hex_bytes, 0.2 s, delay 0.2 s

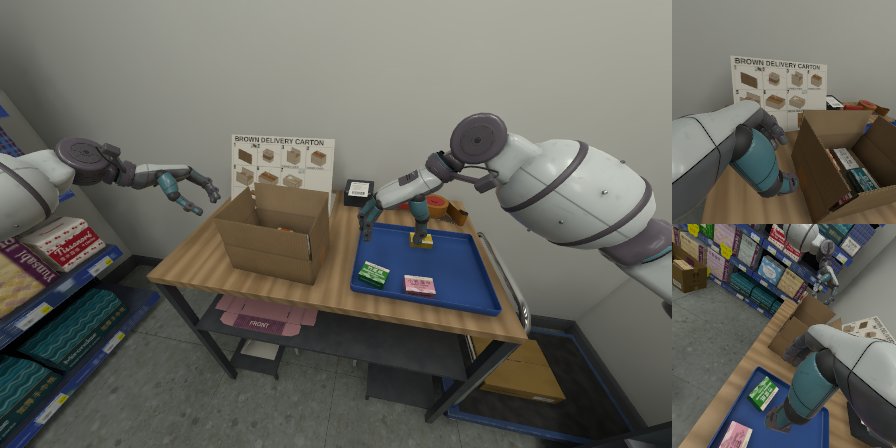R 133 348 402, 2 100 0, -98 2 18, 94, tips 21 1 153, 30 115 155, 6 115 155. L -384 354 558, 63 77 -13, -20 0 -98, 55, tips 22 -21 153, 29 -96 154, 5 -96 154. Base. Camera 535, 0 61 79, 100 0 0

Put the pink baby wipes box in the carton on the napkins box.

82A61795B80880B7C63508008008008008008008008008008008008008008008008AC800800800800800800800800800800800800
